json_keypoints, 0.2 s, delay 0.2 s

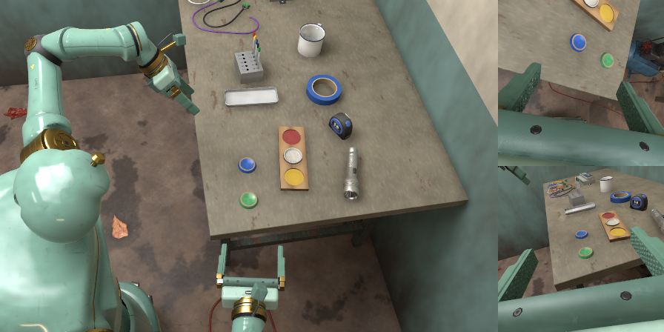R 477 -97 206, 37 91 -15, 93 -37 6, 110. L 459 329 232, 53 -34 -78, -9 -93 35, 90. Camera 313 -430 1142, 21 49 -85, 94 -33 4
{"right": {"points": [432.0, -206.8, 224.0, 416.6, -73.0, 201.7, 537.2, -121.1, 209.4]}, "left": {"points": [395.7, 369.8, 325.7, 453.9, 277.5, 251.3, 464.2, 380.2, 213.4]}}

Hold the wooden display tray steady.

{"right": {"points": [493.0, -147.2, 219.5, 476.2, -15.8, 186.8, 597.2, -62.8, 194.0]}, "left": {"points": [471.7, 349.4, 290.6, 519.4, 253.3, 218.2, 541.8, 340.5, 182.1]}}
